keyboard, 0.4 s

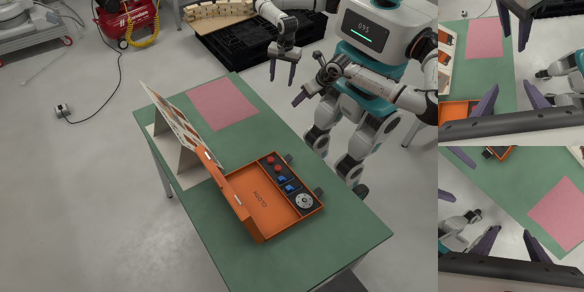R 224 894 1095, 0 100 0, -89 0 45, 70. L 287 871 943, -25 89 38, 84 0 55, 70. Base. Camera 1087, -4 77 64, 100 5 0

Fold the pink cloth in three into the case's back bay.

R> d1 s1 L> d1 s1 B 52 -3 -6.1
